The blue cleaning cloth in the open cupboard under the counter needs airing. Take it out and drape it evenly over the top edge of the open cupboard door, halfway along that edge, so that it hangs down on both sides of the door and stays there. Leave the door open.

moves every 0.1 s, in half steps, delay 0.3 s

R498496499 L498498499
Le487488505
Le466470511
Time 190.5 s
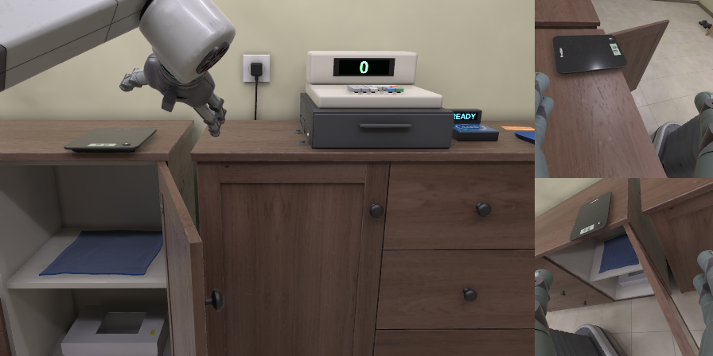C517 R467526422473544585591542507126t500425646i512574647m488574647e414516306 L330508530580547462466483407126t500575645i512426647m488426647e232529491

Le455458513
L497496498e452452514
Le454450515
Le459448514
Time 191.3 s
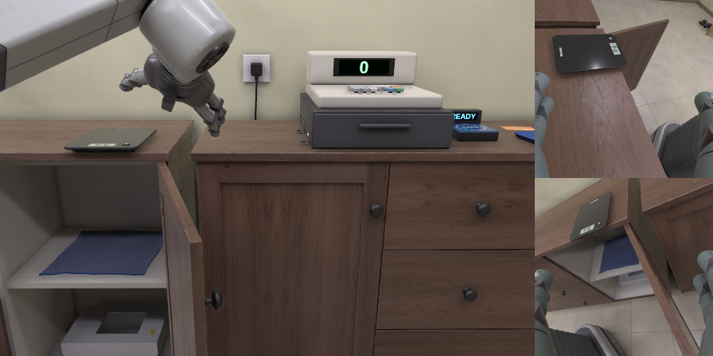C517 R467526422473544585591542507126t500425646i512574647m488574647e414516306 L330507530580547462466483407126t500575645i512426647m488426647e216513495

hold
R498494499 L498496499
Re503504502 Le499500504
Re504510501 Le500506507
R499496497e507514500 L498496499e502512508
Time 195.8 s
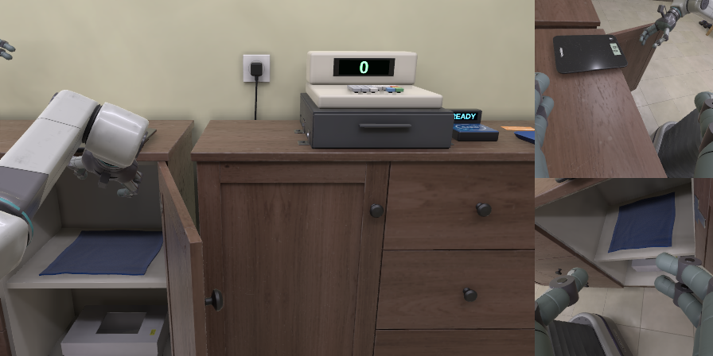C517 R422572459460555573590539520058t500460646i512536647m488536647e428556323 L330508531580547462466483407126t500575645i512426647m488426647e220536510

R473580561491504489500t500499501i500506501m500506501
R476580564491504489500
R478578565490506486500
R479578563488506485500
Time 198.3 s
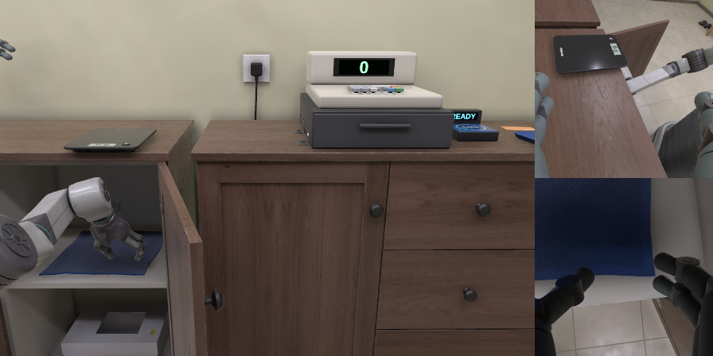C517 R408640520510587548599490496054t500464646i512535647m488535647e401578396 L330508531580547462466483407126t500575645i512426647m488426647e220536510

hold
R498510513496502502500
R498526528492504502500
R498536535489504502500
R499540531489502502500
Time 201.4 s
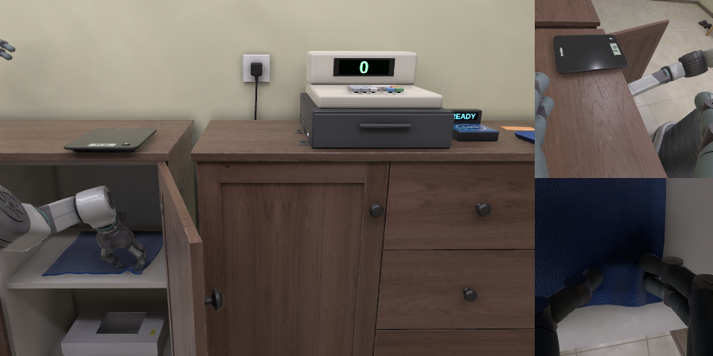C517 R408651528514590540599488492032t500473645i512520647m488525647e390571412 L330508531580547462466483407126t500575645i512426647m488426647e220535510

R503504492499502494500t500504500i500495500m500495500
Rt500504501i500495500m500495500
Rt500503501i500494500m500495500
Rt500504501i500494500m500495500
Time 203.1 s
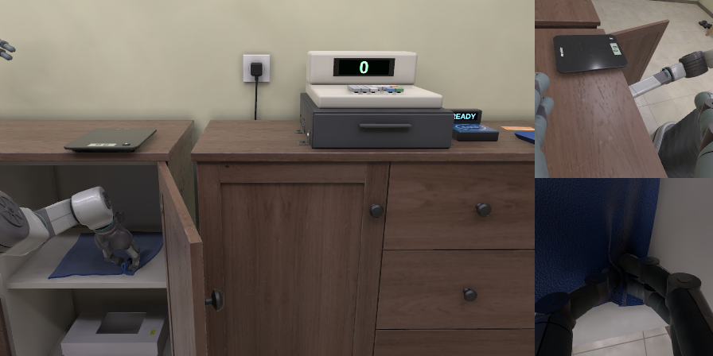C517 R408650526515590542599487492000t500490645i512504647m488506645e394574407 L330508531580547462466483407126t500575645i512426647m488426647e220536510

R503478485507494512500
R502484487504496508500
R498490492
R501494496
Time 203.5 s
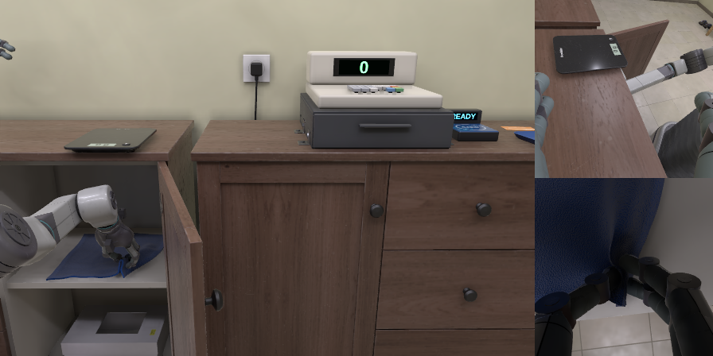C517 R408645522504588547600497497000t500490645i512504647m488506645e400577399 L330508531580547462466483407126t500575645i512426647m488426647e220536510

hold
hold
hold
hold
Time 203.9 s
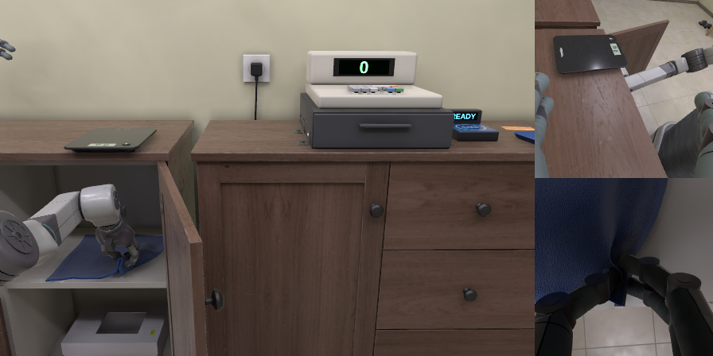C517 R408644521501588548600500498000t500490645i512504647m488506645e401577397 L330508531580547462466483407126t500575645i512426647m488426647e220536510

R497490479502500501500
R495482458504500501500
R492476437504500501500
R492468422504500501500e523520419
R493458413504500501500e526514411
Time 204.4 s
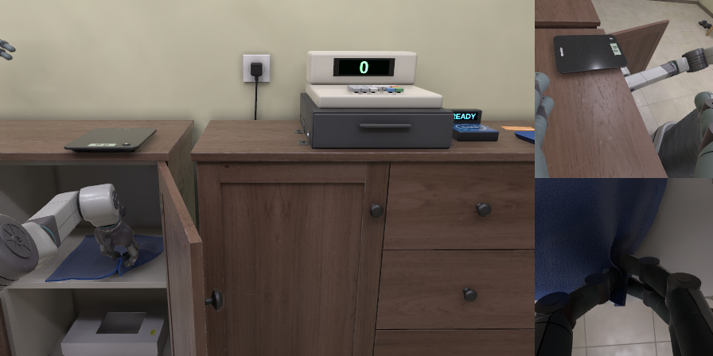C517 R408642516501587549600500498000t500490645i512504647m488506645e402579392 L330508531580547462466483407126t500575645i512426647m488426647e220536510

R495448415e524508418
R496436420e525500427
R498426424497500501500e527492439
R502418426494500501500e529486447
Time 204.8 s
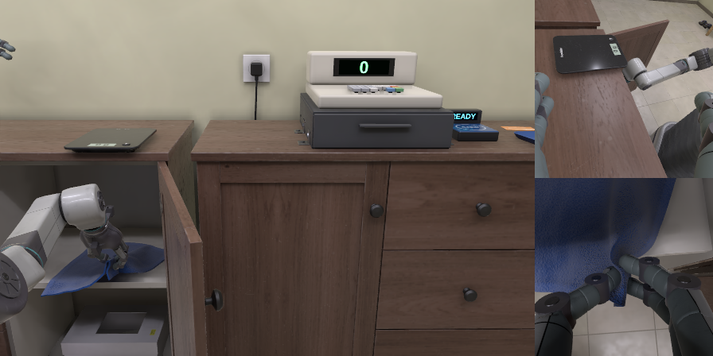C517 R406635501501585552600500498000t500490645i512504647m488506645e406582377 L330508531580547462466483407126t500575645i512426647m488426647e220536510

R502416429494498501500e530482455
R508412435494496501500e532478464
R511410440493494503500e533474472
R515406445492494504500e538470480
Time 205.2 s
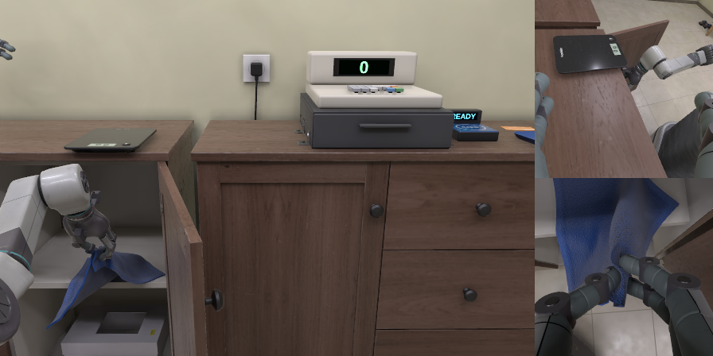C517 R406617483501587550600500498000t500490645i512504647m488506645e413580359 L330508531580547462466483407126t500575645i512426647m488426647e220536510

R519404450493492507500
R523400452493490507500
R523402452493490507500
R526404455492490504500
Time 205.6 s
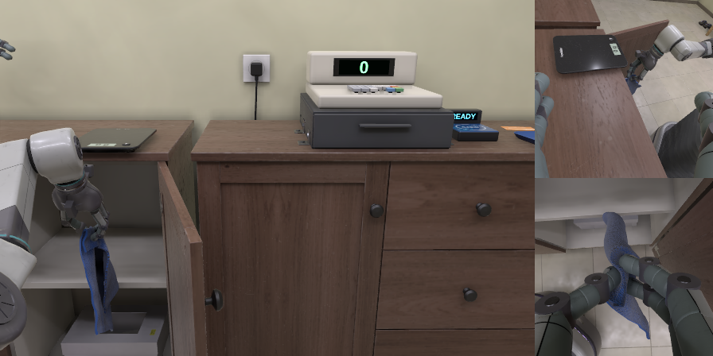C517 R409597470496589546600503502000t500490645i512504647m488506645e421574352 L330508531580547462466483407126t500575645i512426647m488426647e220536510

R531406454493490503500
R539414454494490501500
R549422453494492498500
R557436454494494494500e536454483
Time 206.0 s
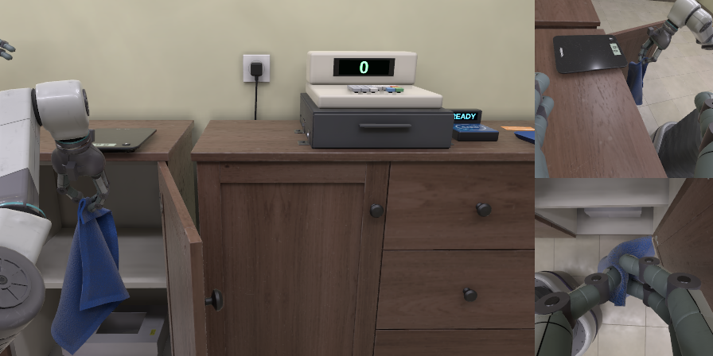C517 R415577460490591541599506510000t500490645i512504647m488506645e428567350 L330508531580547462466483407126t500575645i512426647m488426647e220536510

R564444456495494489500e542432466
R567456458495494489500e535436463
R573460463496496488500
R574474476495496489500
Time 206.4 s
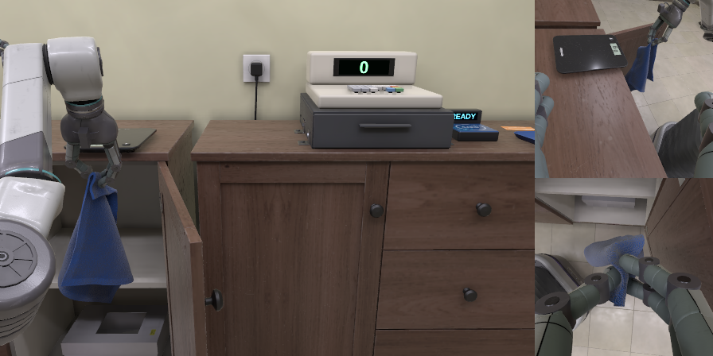C517 R425564451492592537599503514000t500490645i512504647m488506645e434560347 L330508531580547462466483407126t500575645i512426647m488426647e220536510

R577482487495498489500
R575490500494500491500e515476510
R574498509493500493500e519468515
R568506517493500496500e516476523
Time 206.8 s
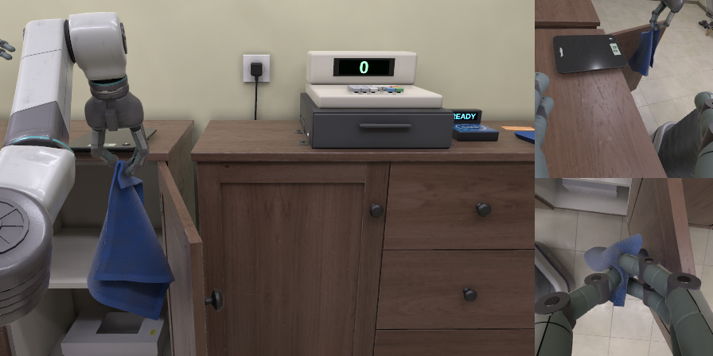C517 R443556445499594533598495518000t500490645i512504647m488506645e440548341 L330508531580547462466483407126t500575645i512426647m488426647e220536510

R566512520495500497500
R565516522494500494500
R560518521494500494500
R557524519495500497500
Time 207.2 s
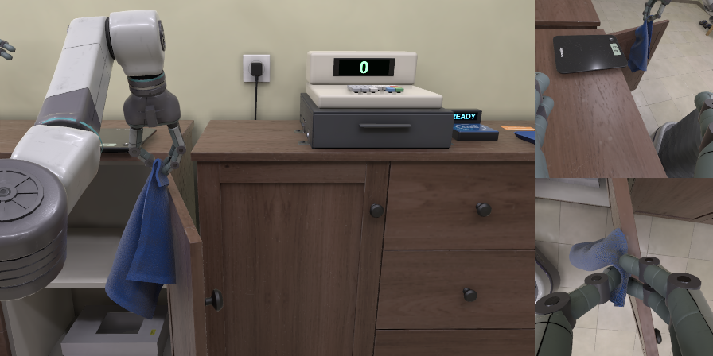C517 R457557448502596529598492518000t500490645i512504647m488506645e443543343 L330508531580547462466483407126t500575645i512426647m488426647e220536510

R555528518495502497500
R552532516494502494500
R549536516494500494500
R538542511495500497500
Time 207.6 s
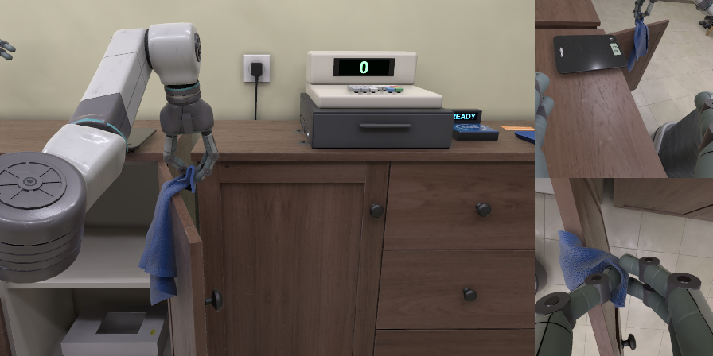C517 R470563452505597525598491518000t500490645i512504647m488506645e444543351 L330508531580547462466483407126t500575645i512426647m488426647e220536510

R526546508497500498500
R515552503498500496500
R507552500
R501552498498502499500
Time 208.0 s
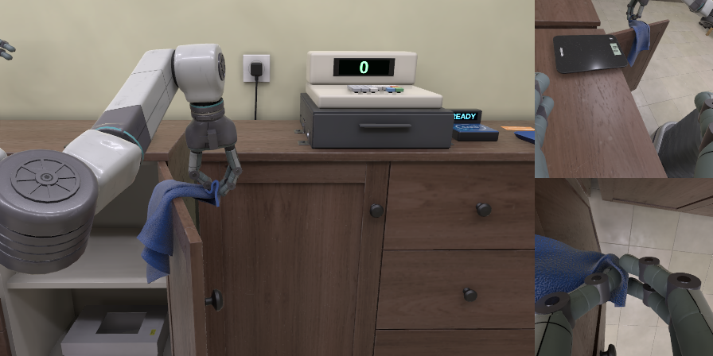C517 R481573456507598520598489518000t500490645i512504647m488506645e444545358 L330508531580547462466483407126t500575645i512426647m488426647e220536510

R501550498498502499500
R500544500
R500532500
R499516497498500499500
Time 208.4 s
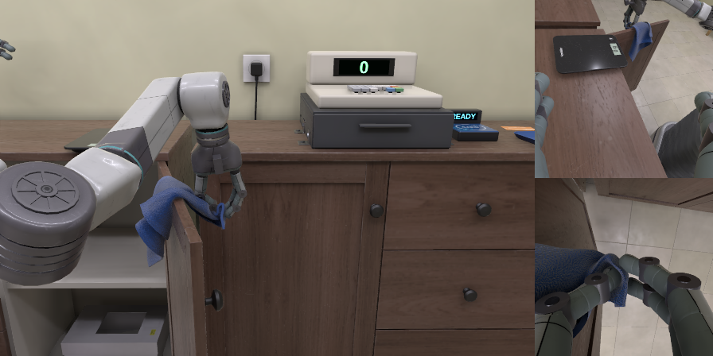C517 R482585456509598518598488518000t500490645i512504647m488506645e442548357 L330508531580547462466483407126t500575645i512426647m488426647e220536510

hold
hold
hold
hold
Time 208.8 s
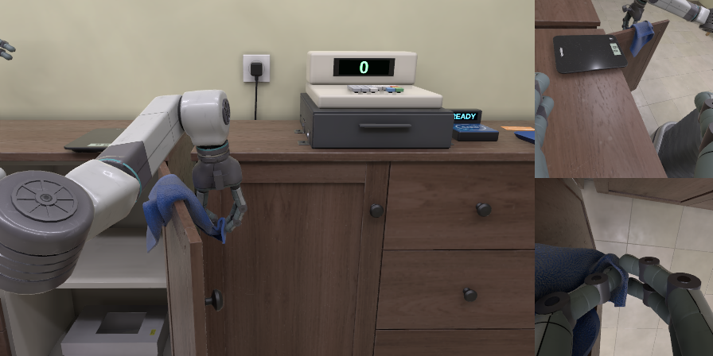C517 R482590456509598518598488518000t500490645i512504647m488506645e441550357 L330508531580547462466483407126t500575645i512426647m488426647e220536510

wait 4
R503504499
R504512501
R503516499e499500504
R503514499
hold
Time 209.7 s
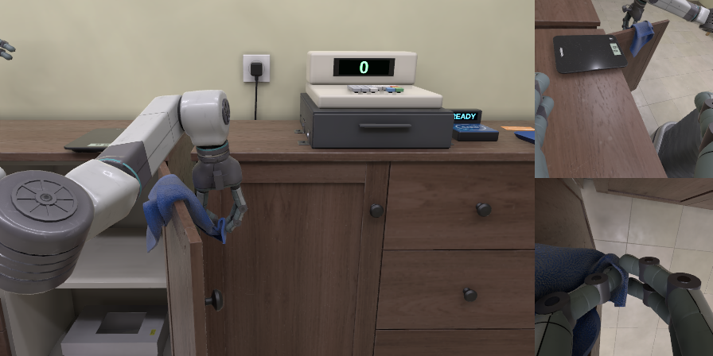C517 R482590456509598518598487518000t500490645i512504647m488506645e441550358 L330508531580547462466483407126t500575645i512426647m488426647e220536510

hold
hold
hold
R499498497
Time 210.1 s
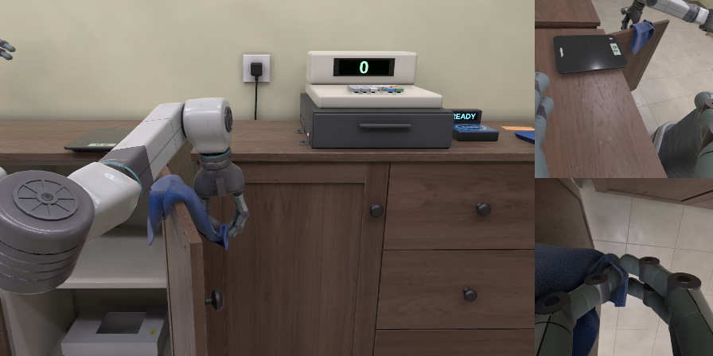C517 R483594457509598517598487518000t500490645i512504647m488506645e441550358 L330508531580547462466483407126t500575645i512426647m488426647e220536510

R498498496
hold
hold
hold
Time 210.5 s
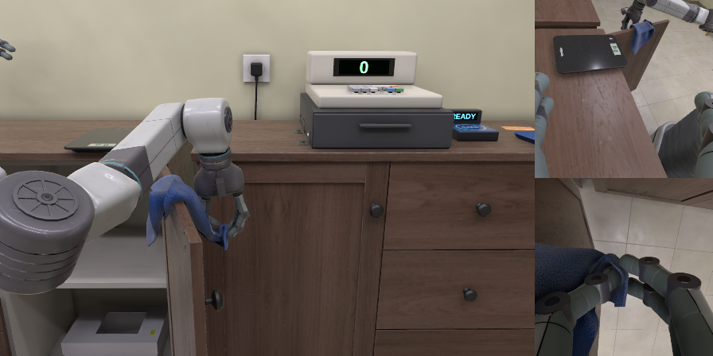C517 R483594457509598518598487518000t500490645i512504647m488506645e441550358 L330508531580547462466483407126t500575645i512426647m488426647e220536510

Rt500527483i500476486m500481490
Rt500507494i500497495m500500497
Rt500482500i500523499m500522501
Rt500473501i500527500m500528502
Rt500470502i500533500m500529502
Rt500484500i500518500m500515500
Rt500496500i500508500
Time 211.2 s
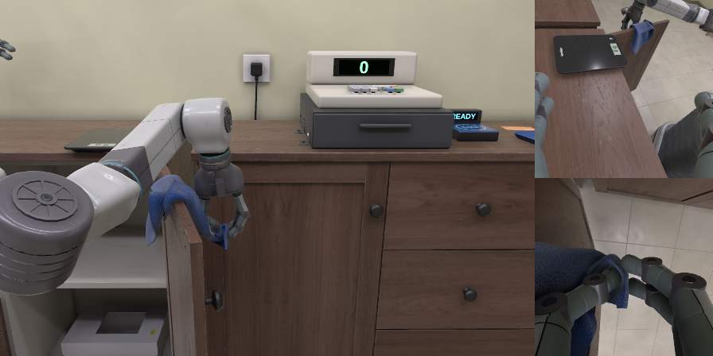C517 R483594457509598518598487518004t500488643i512508646m488510644e441550358 L330508531580547462466483407126t500575645i512426647m488426647e220536510

Ri500501500m500501500
R506492502501500498500
R518482505502500497500i500499500m500499500
R524466507503500495500m500499500
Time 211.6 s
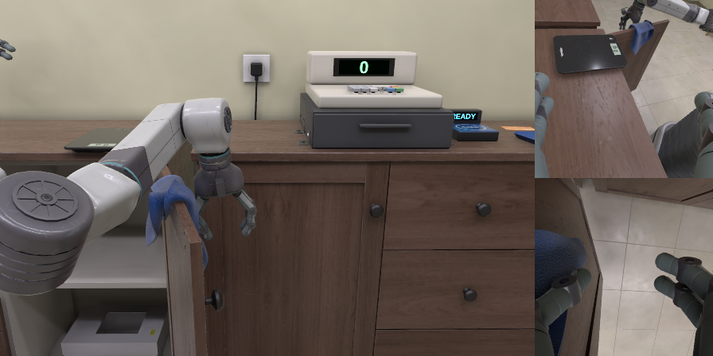C517 R483594457509598517598487518058t500462645i512536646m488536646e441550358 L330508531580547462466483407126t500575645i512426647m488426647e220536510

R528446509506502492500
R523430506505502489500
R515412503506502487500
R506406499506502487500
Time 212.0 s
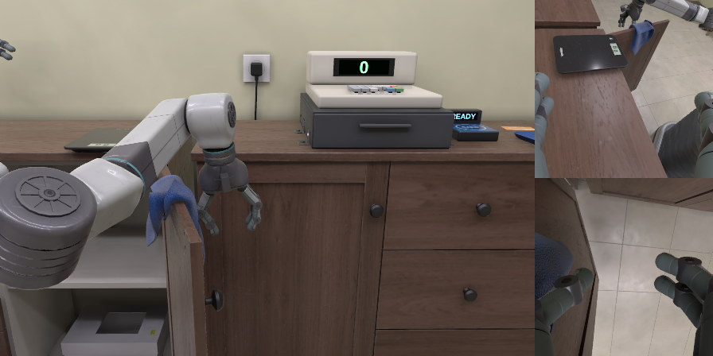C517 R486590458512598519597485518056t500463645i512536646m488536646e441549359 L330508531580547462466483407126t500575645i512426647m488426647e220536510

R501400498506502487500e513472502
R495404497506502487500e513472502
R491408496505502489500e511476505
R489416495504500491500e509478508
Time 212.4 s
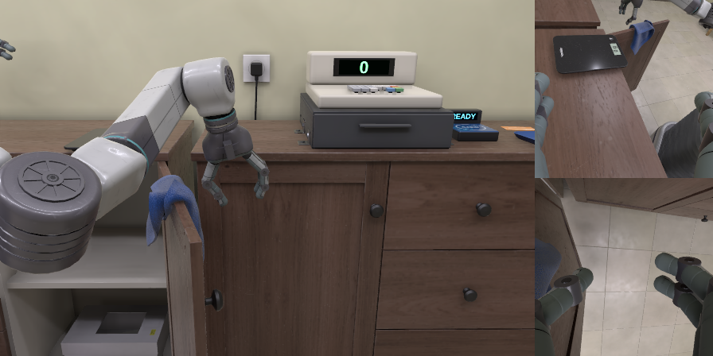C517 R490573459521595523596475515056t500463645i512536647m488536646e444544359 L330508531580547462466483407126t500575645i512426647m488426647e220536510

R490430493503500492500
R490444493
R493460496502500497500
R497474498
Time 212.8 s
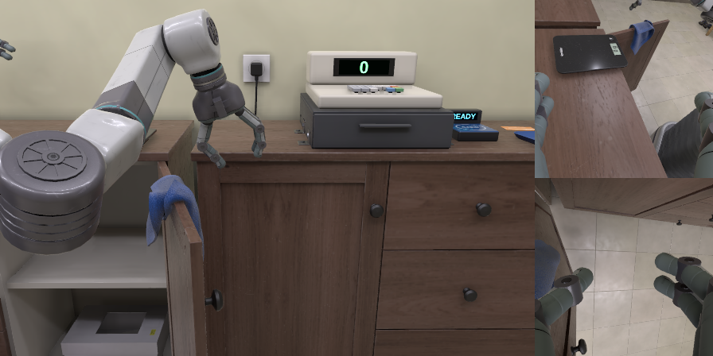C517 R489553459529592526593467513056t500463645i512536647m488536646e446539359 L330508531580547462466483407126t500575645i512426647m488426647e220536510

R498488496
hold
hold
hold
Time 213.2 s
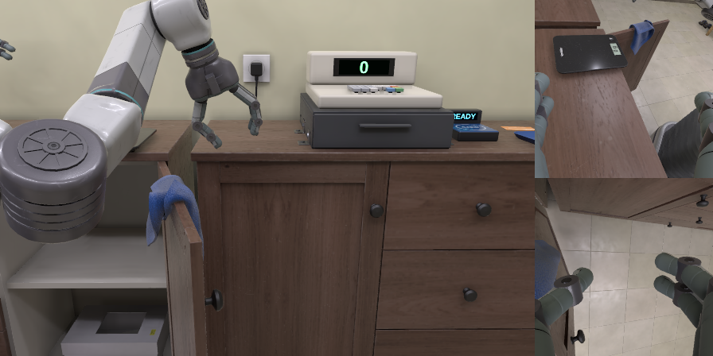C517 R488544458532591527592464513056t500463645i512536647m488536646e447536360 L330508531580547462466483407126t500575645i512426647m488426647e220536510

hold
hold
hold
hold
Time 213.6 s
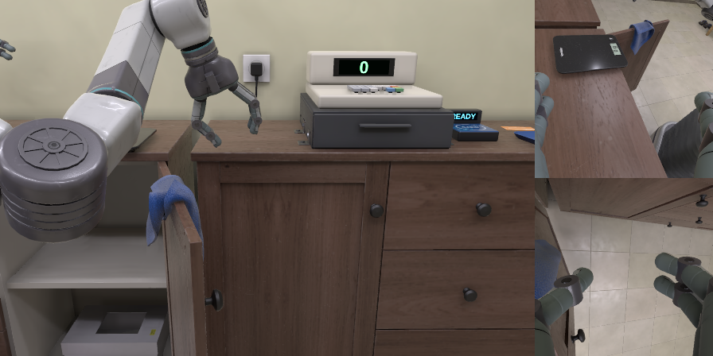C517 R487544458532591527592464513056t500463645i512536647m488536646e447536360 L330508531580547462466483407126t500575645i512426647m488426647e220536510

hold
hold
hold
hold
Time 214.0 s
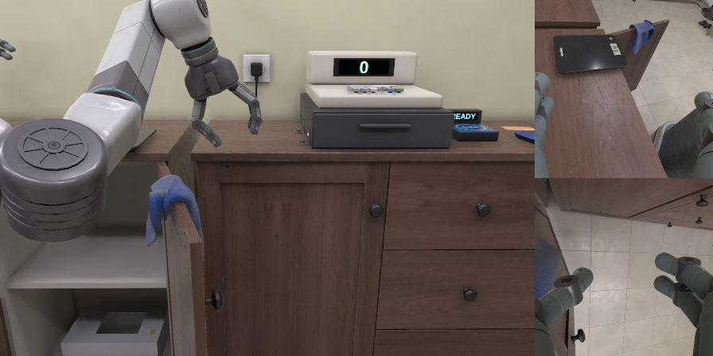C517 R487544458532591527592464513056t500463645i512536647m488536646e447536360 L330508531580547462466483407126t500575645i512426647m488426647e220536510

done
